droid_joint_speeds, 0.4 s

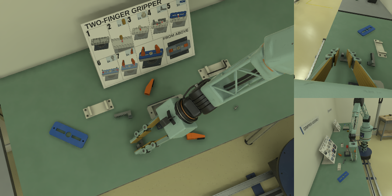R joints -24 53 105 -51 -28 -156, 866 510 43, 41 59 -70, 82 -57 0, 34. Torso joints 164. Base. Camera 680 740 1244, 20 -31 -93, -85 -52 -1

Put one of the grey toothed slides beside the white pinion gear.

[0.00, 0.00, 0.00, 0.00, -0.02, 0.00, 1.00, 0.000, 0.000, 0.000, 0.000]
